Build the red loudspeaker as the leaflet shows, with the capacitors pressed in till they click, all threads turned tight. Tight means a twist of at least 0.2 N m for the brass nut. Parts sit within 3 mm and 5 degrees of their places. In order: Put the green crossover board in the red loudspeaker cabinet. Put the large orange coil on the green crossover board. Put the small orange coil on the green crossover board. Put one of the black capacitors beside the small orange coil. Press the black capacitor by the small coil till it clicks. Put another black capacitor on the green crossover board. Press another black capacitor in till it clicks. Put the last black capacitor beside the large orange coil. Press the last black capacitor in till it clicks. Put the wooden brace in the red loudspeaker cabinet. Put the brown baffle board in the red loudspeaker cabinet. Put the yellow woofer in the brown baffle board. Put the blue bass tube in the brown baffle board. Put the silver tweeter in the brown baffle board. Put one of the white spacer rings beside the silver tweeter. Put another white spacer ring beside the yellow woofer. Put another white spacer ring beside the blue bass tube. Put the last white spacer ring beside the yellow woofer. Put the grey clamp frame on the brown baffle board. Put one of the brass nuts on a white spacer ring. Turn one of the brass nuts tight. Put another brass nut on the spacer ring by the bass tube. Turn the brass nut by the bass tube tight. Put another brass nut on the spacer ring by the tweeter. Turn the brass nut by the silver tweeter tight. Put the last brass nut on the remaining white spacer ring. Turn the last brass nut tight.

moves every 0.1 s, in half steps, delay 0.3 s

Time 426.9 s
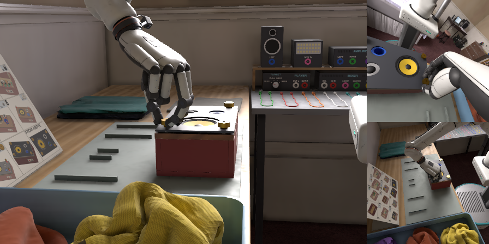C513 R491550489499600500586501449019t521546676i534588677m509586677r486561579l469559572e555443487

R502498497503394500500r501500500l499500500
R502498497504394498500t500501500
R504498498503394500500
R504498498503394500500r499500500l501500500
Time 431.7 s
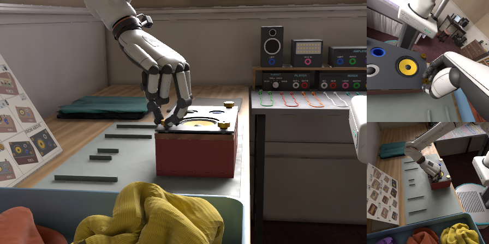C513 R491550489499600500582501443014t520549675i534585677m509585677r486561579l469559572e555443488

hold
hold
Ri497488496
Rt503515495i498491497m500495498
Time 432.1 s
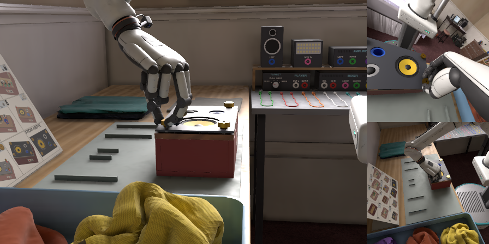C513 R491550489500600500582500443014t521550675i534586678m509585677r486561579l469559572e555443488

R504500501499498502500t501505498i499497499m500498499
R506500499499496502500t500499500i500501500m500501500
R506498499500492500500t500499500i500502500m500502500
R503498500500482500500t500499500i500503500m500503500
R503498500502448501500t500499500i500503500m500503500
R503500500502412501500
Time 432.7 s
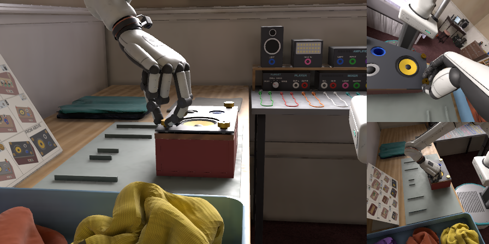C513 R491550489499600500583500444018t520547676i534587678m509586677r486561579l469559572e555443488

R501500496500396500500
R501498496501394498500t500501499
R502496497503394500500t501500500r500499502l500499502
R504496498504394501500t501498500r500499505l501498505
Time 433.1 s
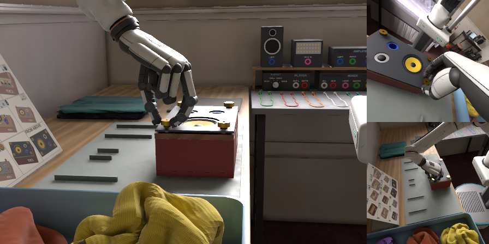C513 R491550488498600498600502499023t520545676i534590678m509589677r486561579l469559572e554443480

R504498498504392501500m500501501r500499505l500499504
R504498498503392500500t500499501r500500504l500500504
R504496501503394500500t500499501r500501504l500500504
R504496501502394501500r500501505l501500502
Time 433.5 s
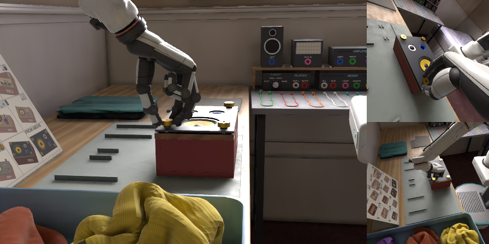C513 R491550488499600499577502564024t521544676i534590678m509589677r486560583l469558575e562434471

R504496501502396501500t500499500r500500503l502497505
R504496501502394501500r500500503l501498504
R506496499500394503500r500499502l501498504
R506496499499398502500r500499502l500500502
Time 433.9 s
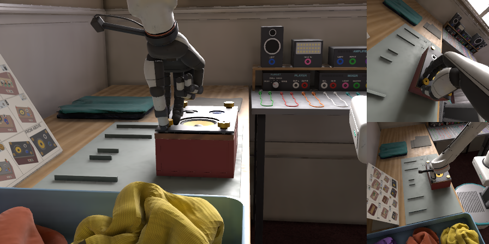C513 R492550488500600499507501600026t521543677i534590678m509590678r486560588l469558579e579422469

R504498501499404502500r500499502
R503498502498408503500r500499502
R504496501498434503500
R504496501499470504500r500499501
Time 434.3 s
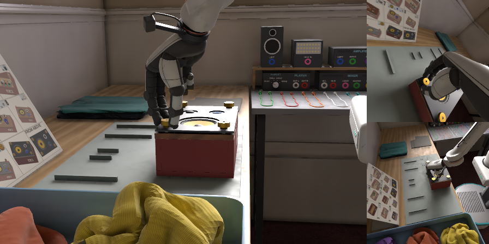C513 R492550488501600500434500575026t521542676i534590678m509590678r486559591l470555584e595415475

Rr500499501
R502496501499500502500
hold
hold
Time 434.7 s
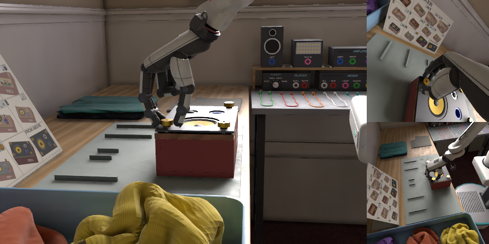C513 R492550488500600500410499544026t521542676i534590678m509590678r486558593l469555584e599413477

Ri499500500
R502500501500502500500t500504500i499495500m500495500
R500502503500504500500
R499502502500506500500t500504500
R502500501500506500500t501502499i500499499m500498499
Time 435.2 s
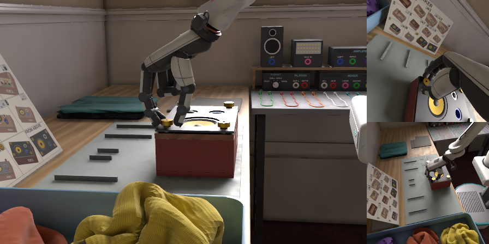C513 R492549488499600500410499544026t521542676i534590678m509590678r486557594l469555584e599413477

R503500500500508500500t502514496i499494498m500494497r500500497l501500498
R503500500500516500500t503526491i498488496m500488494r500500496l501501496
R502498501500546500500t503532488i497484495m499485493r500500496
R500498500500576500500i497485494m499485493r500500496l501501496
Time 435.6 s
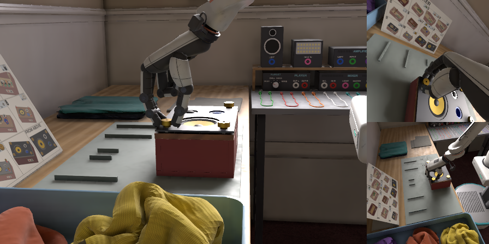C513 R492550488499600500412499548019t521546676i534586678m509587678r486557594l469555584e598413477

R500498500501592498500i497484494m499486494r500500496l501501497
R500498500501598498500t504529489i498485495m500487495r500500496l501501497
R500498500500602497500t504527490i498487495m500489495r499501496l500501497
R500498500500604497500t504525491i498488496m500490496r499501496l500501497
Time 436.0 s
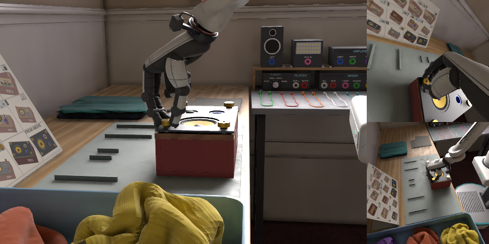C513 R492550488499600500447500585014t520548676i533584677m508584677r486557587l470557579e591416473

R499498502500606497500t504522492i497489496m500491496r500501496l500501497
R499498502498604499500t503520494i498491497m500492497r500501496l500501497
R500500503498606499500t503518494
R500498503498604499500t503517495i498491497m500493497r499502498
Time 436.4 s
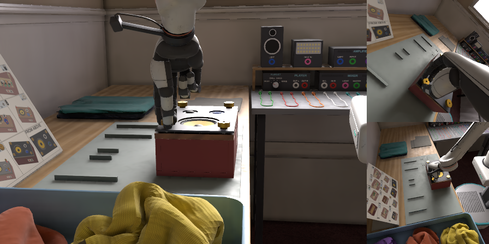C513 R492550487499600500512500599014t520549675i534584677m509584677r486558583l470558575e573426468

R500500503498606499500t503517495i498492497
R500500503497604500500t503516495r499502499
R500498503497606500500
R501498506497606500500
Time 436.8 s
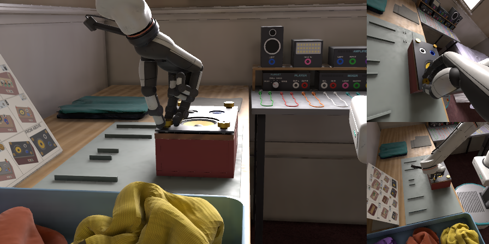C513 R491550488499600501580501560015t521548676i534585677m509585677r486560580l469559573e558438472

R501500506497606500500t503518494i498490497
R502498504496604502500t503519494m499492497
R502498504496578502500t503520494i497489497m499491497
R502498504496536502500t503520493
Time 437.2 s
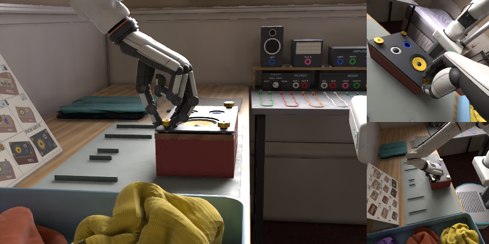C513 R491550488499600501599501484015t521548676i534585677m509585677r485561580l469559573e553445483

hold
Rt503519494m500492497
R502498501499500502500t503517495i498490497m500493497
Rt501508498i499495499m500497499
